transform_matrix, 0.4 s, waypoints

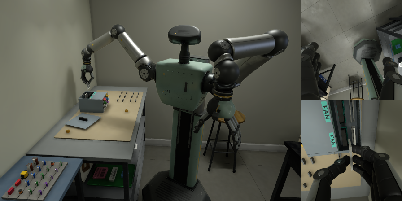R 109 -821 221, 2 -6 -100, 52 -85 6, 1, tips 0 -11 145, 23 8 147, 0 8 146, -23 7 147. L 496 340 330, 0 0 -100, 0 -100 0, 126, tips 0 76 145, 23 -74 147, 0 -74 147, -23 -74 147. Base. Camera 1139 472 718, -77 -50 -39, -55 83 2
right matrix: 0.856 0.516 0.022 0.109 0.517 -0.854 -0.057 -0.821 -0.010 0.060 -0.998 0.221; gripper: 0.001; thumb: 0.000 -0.011 0.145; index: 0.023 0.008 0.147; middle: 0.000 0.008 0.146; ring: -0.023 0.007 0.147
left matrix: 1.000 0.000 -0.003 0.496 0.000 -1.000 0.002 0.340 -0.003 -0.002 -1.000 0.330; gripper: 0.126; thumb: 0.000 0.076 0.145; index: 0.023 -0.074 0.147; middle: 0.000 -0.074 0.147; ring: -0.023 -0.074 0.147
base: 0.000 0.000 0.000

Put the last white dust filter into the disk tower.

right matrix: 0.851 0.524 0.032 0.193 0.525 -0.849 -0.054 -0.775 -0.001 0.062 -0.998 0.199; gripper: 0.000; thumb: 0.000 -0.003 0.142; index: 0.023 0.005 0.146; middle: 0.000 0.006 0.145; ring: -0.023 0.002 0.145
left matrix: 1.000 0.000 -0.002 0.495 0.000 -1.000 0.000 0.341 -0.002 0.000 -1.000 0.330
